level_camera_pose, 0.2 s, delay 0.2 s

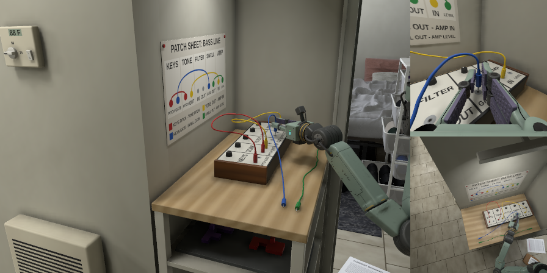R 262 382 1248, -45 9 89, 89 -2 45, 11. Base. Camera 484, -1 32 95, 100 3 0
R565595562455509589589498545011 B500500500

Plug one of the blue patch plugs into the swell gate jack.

R565597562455509589589498545000
